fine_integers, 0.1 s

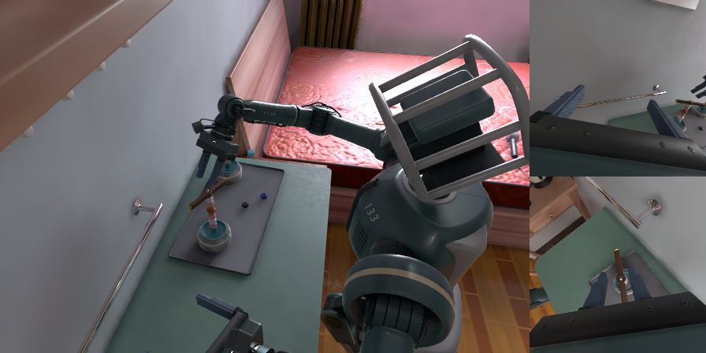R 571 -68 1066, 18 57 -80, 95 -30 0, 37. L 367 394 1209, 98 -16 -14, -19 -97 -16, 110. Base. Camera 151 594 1769, 26 -69 -68, -94 -34 0
57054,-6756,106556,-21618,-15771,-7095,3662,36707,39377,120947,23366,-3840,20577,11000,0,0,0

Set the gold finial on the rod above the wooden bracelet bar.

57071,-6763,107090,-21614,-15773,-7099,3662,36723,39371,121577,23356,-3832,20582,11000,-1,3,1
